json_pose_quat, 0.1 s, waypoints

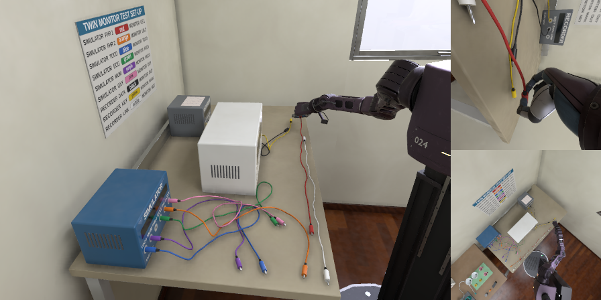R -59 -761 52, -36 -67 -65, 88 -48 0, 3, tips 15 28 90, 17 49 92, 6 38 53, -9 35 47, -18 35 43. Base. Camera 781 390 666, -31 -81 -49, -92 38 -4
{"arm": {"position": [-0.059, -0.761, 0.052], "rotation": [0.214, 0.782, 0.463, -0.357], "gripper": 0.003, "thumb": [0.015, 0.028, 0.090], "index": [0.017, 0.049, 0.092], "middle": [0.006, 0.038, 0.053], "ring": [-0.009, 0.035, 0.047], "little": [-0.018, 0.035, 0.043]}, "base": [0.000, 0.000, 0.000]}

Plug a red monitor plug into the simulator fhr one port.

{"arm": {"position": [-0.030, -0.714, 0.052], "rotation": [0.229, 0.762, 0.497, -0.346], "gripper": 0.000, "thumb": [0.017, 0.038, 0.085], "index": [0.017, 0.038, 0.085], "little": [-0.017, 0.034, 0.043]}}
